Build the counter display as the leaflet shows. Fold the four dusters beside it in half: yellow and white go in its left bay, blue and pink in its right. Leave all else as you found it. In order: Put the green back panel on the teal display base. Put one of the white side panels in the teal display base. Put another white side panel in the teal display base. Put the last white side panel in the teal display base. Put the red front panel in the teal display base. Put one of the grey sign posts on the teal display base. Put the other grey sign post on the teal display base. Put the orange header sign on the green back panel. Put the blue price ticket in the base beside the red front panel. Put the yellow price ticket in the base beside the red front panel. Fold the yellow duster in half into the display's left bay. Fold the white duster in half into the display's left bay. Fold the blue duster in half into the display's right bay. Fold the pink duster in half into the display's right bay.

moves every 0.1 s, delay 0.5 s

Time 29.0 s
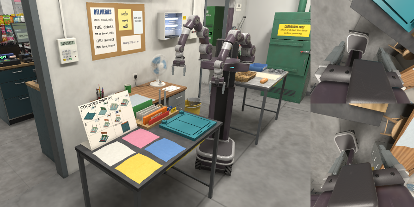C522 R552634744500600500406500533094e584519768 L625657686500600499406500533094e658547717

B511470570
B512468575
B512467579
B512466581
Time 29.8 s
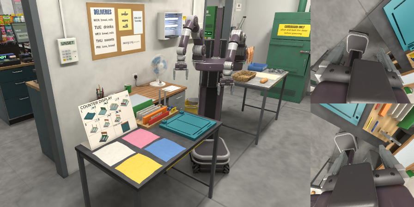C522 R553634705500600500400500500094e575519741 L641658675500600499400500500094e662547715

B511469572
B510472567
B509475560
B507478552
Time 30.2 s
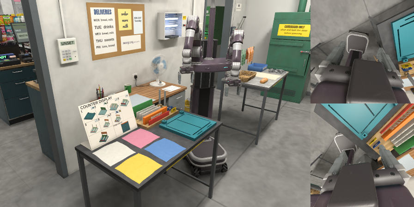C522 R562634679500600500403500476094e575519719 L655658671500600499403500476094e665547715

R501499502 B506482543
B505485535
B503489525
B501494514
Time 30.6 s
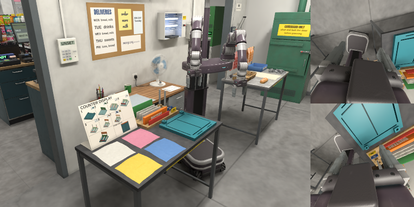C522 R574634658500600500410500456094e579519699 L667658670500600500410500456094e668547715

hold
hold
hold
hold
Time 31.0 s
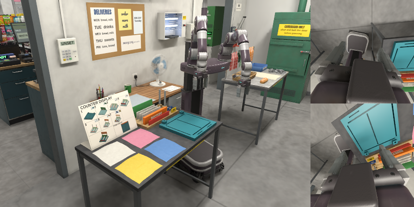C522 R584634648500600500416500445094e584519688 L674658671500600500416500445094e670547716

hold
hold
hold
hold
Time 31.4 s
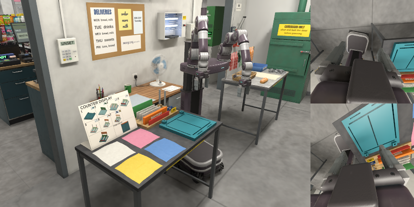C522 R585634647500600500417500444094e585519686 L675657671500600499417500444094e670547716

R497500504500501500460
R491502505500503500460
R483505508500507500460
R475508511500510500470
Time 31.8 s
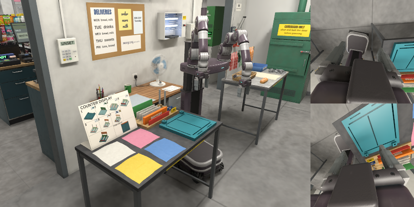C522 R585634646500600500417500444094e585519686 L675658671500600500417500444094e670547716

R469510514500512500500
R465511516500514500500
R463511517500515501500
R463511517500514501500
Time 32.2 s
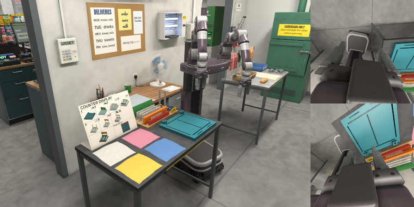C522 R582635648500600500415500447054e584520686 L675658671500600500417500444094e670547716

R463512517500514501500
R463512517500515501500
R463512516500515501500
R463512516500514501500
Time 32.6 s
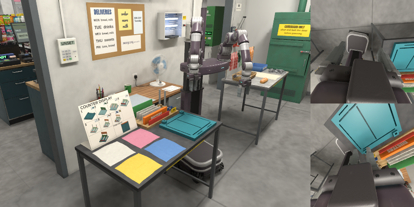C522 R568640653501600500407501463024e576521686 L675658671500600500417500444094e670547716

R466510515500513501500
R472508513500511501500
R480506509500508501500
R488503506500505501500
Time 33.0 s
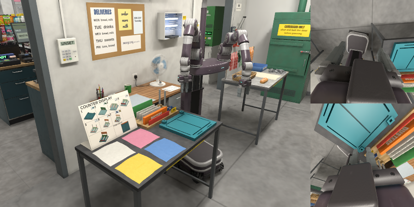C522 R552645660501600500401501484024e565524686 L675658671500600500417500444094e670547716

R494501504
hold
hold
hold
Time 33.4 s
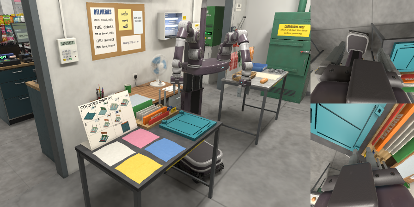C522 R539650665501600500400501502024e555528687 L675658671500600500417500444094e670547716

hold
hold
R500498502
hold
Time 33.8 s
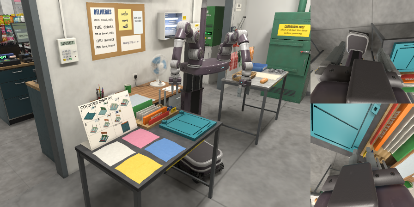C522 R537651666500600500400500505024e552529688 L675658671500600500417500444094e670547716

R501498502
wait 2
R496500503500502500500
R490501505500503500500
R481503509500505500500
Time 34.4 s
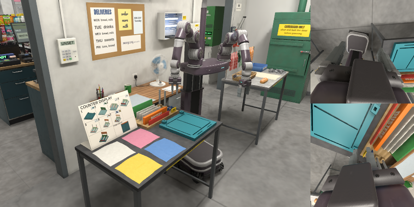C522 R537650666500600500400500505024e552529688 L675658671500600500417500444094e670547716

R473505512500508500500
R466507515500511500500
R462507516500511500500
R460508517500512501500
R460508517500512501500
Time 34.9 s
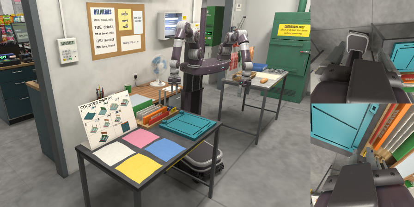C522 R535651667500600500400500507024e551529688 L675658671500600500417500444094e670547716

R460508517500512501500
R459508517500512501500
R459508517500512501500
R459508518500512501500
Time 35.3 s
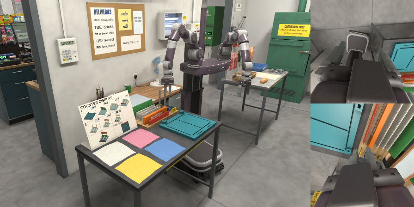C522 R521654672501600500402501521024e542533692 L675658671500600500417500444094e670547716

R459508517500512501500
R460509517500512501500
R462513516500512501500
R465518515500510501500
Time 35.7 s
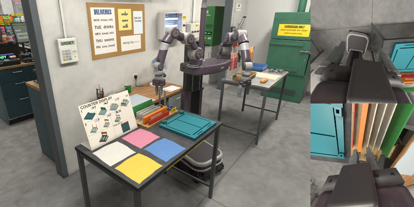C522 R504657679501600500407501538024e531539697 L675658671500600500417500444094e670547716

R473523513501508501500
R481525510501506501500
R488520506500503501500
R493512504
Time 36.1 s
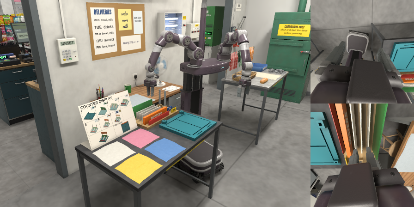C522 R486661686501600500415501553024e522547703 L675658671500600500417500444094e670547716

R498505502500501501500
hold
hold
hold
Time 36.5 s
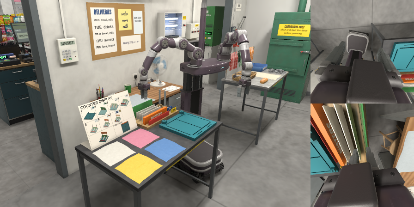C522 R474671691501600500423500564024e515559706 L675657671500600499417500444094e670547716

R500503500
R499507499
R498515498499500499500
R498523497
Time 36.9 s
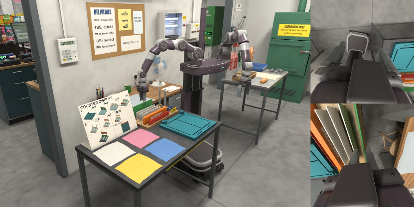C522 R472674692500600500424500565024e513563706 L675658671500600499417500444094e670547716

R498530497
R498533498
R500531500
R501526501
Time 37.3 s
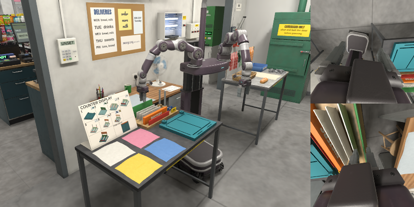C522 R472676692500600500424500565024e513564706 L675658671500600499417500444094e670547716

R501519501
R500511501
R501504500
hold
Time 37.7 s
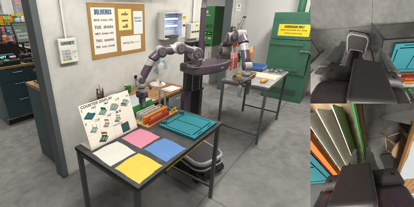C522 R471688690501600500424501565024e511577705 L675657671500600499417500444094e670547716

R501500501
hold
R501499501500499500476
hold
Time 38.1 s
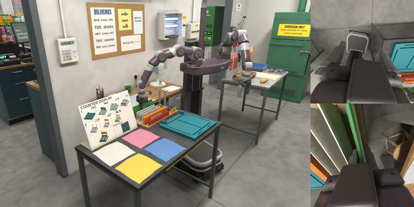C522 R471697690501600500424501565024e511585705 L675658671500600499417500444094e670547716

hold
hold
hold
hold
